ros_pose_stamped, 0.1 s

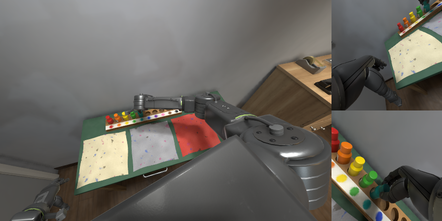R 578 -91 882, -1 0 -100, 100 -7 -1, 17, tips 12 24 105, 20 53 106, 5 54 105, -9 36 47, -18 35 42. L 300 302 937, 0 0 -100, -100 0 0, 81, tips 13 10 103, 18 -89 104, 3 -90 105, -11 -90 102, -24 -88 86. Base. Head -28 55. Camera 116 -33 1501, 51 -27 -82, -47 -88 0
right_pose: {position: {x: 0.5777, y: -0.0914, z: 0.8820}, orientation: {x: -0.731, y: -0.683, z: 0.002, w: 0.002}}
right_gripper: {position: 0.0166}
right_thumb: {thumb_x: 0.0123, thumb_y: 0.0243, thumb_z: 0.1045}
right_index: {index_x: 0.0197, index_y: 0.0532, index_z: 0.1057}
right_middle: {middle_x: 0.0046, middle_y: 0.0538, middle_z: 0.1047}
right_ring: {ring_x: -0.0085, ring_y: 0.0359, ring_z: 0.0467}
right_little: {little_x: -0.0183, little_y: 0.0350, little_z: 0.0425}
left_pose: {position: {x: 0.2996, y: 0.3022, z: 0.9374}, orientation: {x: 0.707, y: -0.707, z: 0.001, w: 0.001}}
left_gripper: {position: 0.0806}
left_thumb: {thumb_x: 0.0127, thumb_y: 0.0104, thumb_z: 0.1033}
left_index: {index_x: 0.0177, index_y: -0.0891, index_z: 0.1042}
left_middle: {middle_x: 0.0033, middle_y: -0.0896, middle_z: 0.1052}
left_ring: {ring_x: -0.0105, ring_y: -0.0901, ring_z: 0.1021}
left_little: {little_x: -0.0237, little_y: -0.0879, little_z: 0.0857}
base: {forward: 0.0000, left: 0.0000, turn_left: 0.000}
head: {pan: -0.490, tilt: 0.958}

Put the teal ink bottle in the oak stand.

right_pose: {position: {x: 0.5777, y: -0.0915, z: 0.8820}, orientation: {x: -0.731, y: -0.683, z: 0.002, w: 0.002}}
right_gripper: {position: 0.0186}
right_thumb: {thumb_x: 0.0122, thumb_y: 0.0230, thumb_z: 0.1047}
right_index: {index_x: 0.0197, index_y: 0.0542, index_z: 0.1055}
right_middle: {middle_x: 0.0046, middle_y: 0.0549, middle_z: 0.1049}
right_ring: {ring_x: -0.0086, ring_y: 0.0361, ring_z: 0.0464}
right_little: {little_x: -0.0180, little_y: 0.0350, little_z: 0.0425}
left_pose: {position: {x: 0.2997, y: 0.3023, z: 0.9373}, orientation: {x: 0.707, y: -0.707, z: 0.001, w: 0.001}}
base: {forward: -0.0002, left: 0.0002, turn_left: 0.000}
head: {pan: -0.491, tilt: 0.958}
